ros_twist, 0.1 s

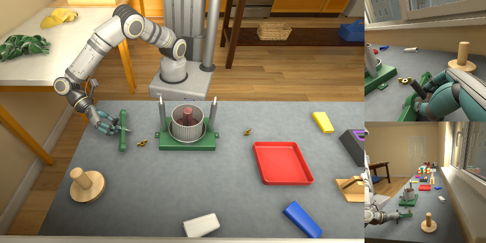R 486 -94 43, -30 68 -67, 92 40 0, 12, tips 12 27 104, 18 50 105, 3 55 107. Base. Camera 868 257 576, -65 -17 -74, -25 97 0

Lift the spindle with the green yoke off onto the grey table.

twist: {linear: {x: 0.000, y: 0.000, z: -0.005}, angular: {x: 0.16, y: 0.08, z: 0.01}}
gripper: {position: 0.000}
thumb: {thumb_x: 0.000, thumb_y: 0.000, thumb_z: 0.000}
index: {index_x: 0.000, index_y: 0.000, index_z: 0.000}
middle: {middle_x: 0.000, middle_y: 0.000, middle_z: 0.000}
cmd_vel: {linear: {x: 0.000, y: 0.000}, angular: {z: 0.00}}
